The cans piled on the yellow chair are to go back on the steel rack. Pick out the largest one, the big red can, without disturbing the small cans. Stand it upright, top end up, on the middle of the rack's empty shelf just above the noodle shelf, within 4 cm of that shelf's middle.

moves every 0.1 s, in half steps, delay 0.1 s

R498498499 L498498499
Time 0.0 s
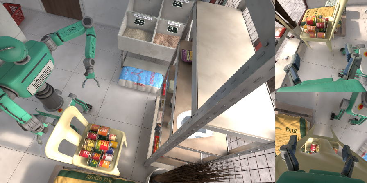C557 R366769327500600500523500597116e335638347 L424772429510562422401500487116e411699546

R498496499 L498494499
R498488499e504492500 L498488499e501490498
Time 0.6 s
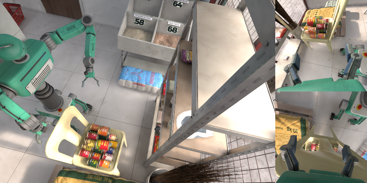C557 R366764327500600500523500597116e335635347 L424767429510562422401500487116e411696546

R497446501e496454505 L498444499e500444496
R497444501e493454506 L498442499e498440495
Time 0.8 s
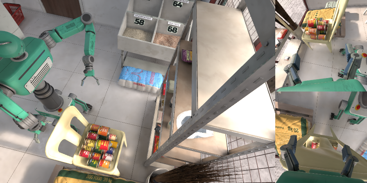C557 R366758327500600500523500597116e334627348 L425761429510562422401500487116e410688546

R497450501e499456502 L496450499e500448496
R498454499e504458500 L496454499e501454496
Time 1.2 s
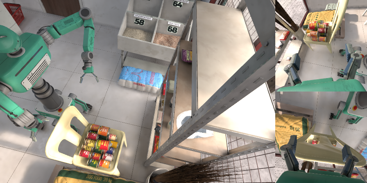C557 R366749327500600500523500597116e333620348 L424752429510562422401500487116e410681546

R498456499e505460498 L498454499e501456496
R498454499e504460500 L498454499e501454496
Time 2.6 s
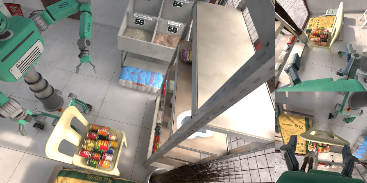C557 R366718327500600500523500597116e333589348 L424721429510562422401500487116e410649546

R498456499e504460500 L498458499e501458496
R498454499e504460501 L498454499e501454496
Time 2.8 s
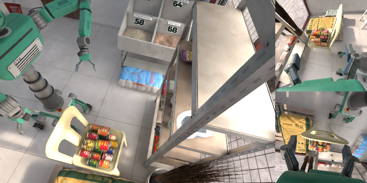C557 R366713327500600500523500597116e334583348 L425716429510562422401500487116e410643546

R498456499e504458500 L496454499e501456496
R496460499e508460497 L496458499e503460497
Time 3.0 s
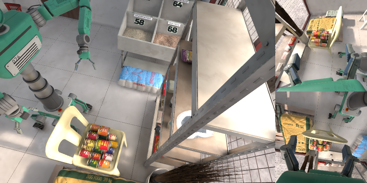C557 R366709327500600500523500597116e333581348 L425712429510562422401500487116e410641546

R496466499e514464492 L496468499e505470498
R498474499e514472492 L498474499e505478498
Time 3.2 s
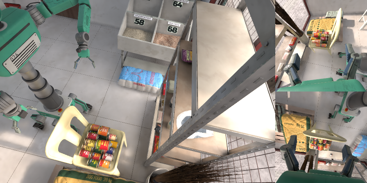C557 R366705327500600500523500597116e334574348 L424708429510562422401500487116e410635546

R499484502e510486495 L497484501
Re504496500
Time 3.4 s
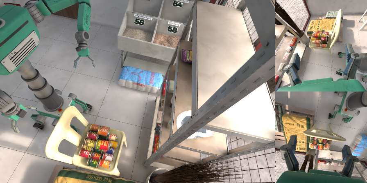C557 R366703327500600500523500597116e335573347 L424707429510562422401500487116e411634546

hold
hold
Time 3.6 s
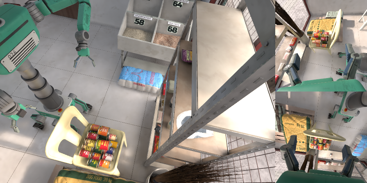C557 R366703327500600500523500597116e335572347 L424706429510562422401500487116e411634546

hold
hold
B501503500
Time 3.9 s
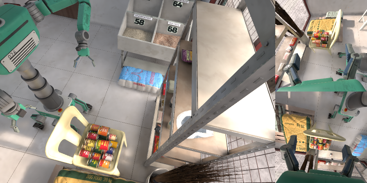C557 R366703327500600500523500597116e335572347 L424706429510562422401500487116e411634546

B503512500
B507525499
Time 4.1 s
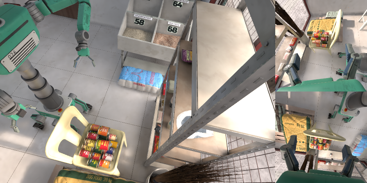C557 R366703327500600500523500597116e335572347 L424706429510562422401500487116e411634546

B510540498
R503492516 L504500517 B513551498
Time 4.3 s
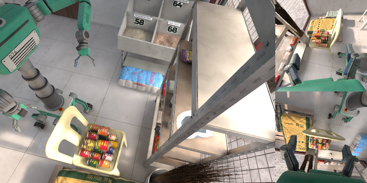C557 R368704329500600501523499597116e337572351 L426706431510563423401500487116e413634550

B515559498
B516561498
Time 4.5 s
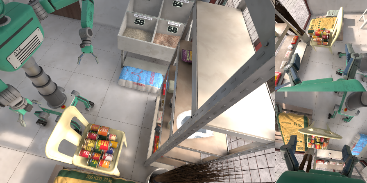C557 R372704338500600501524499597116e342572362 L431706440510563423401500488116e417634560

B516559498
B514553498
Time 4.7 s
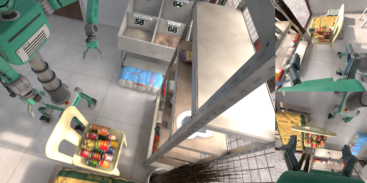C557 R379703352500600500524500597116e348572374 L438706454510562422401500488116e424634572

B512544499
B508531499
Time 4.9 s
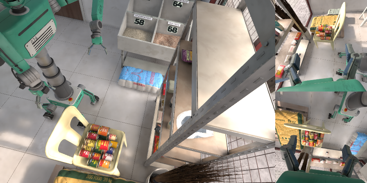C557 R385703363500600499524501597116e353572383 L444706465509561422401500488116e430634581

B505517500
B505507500
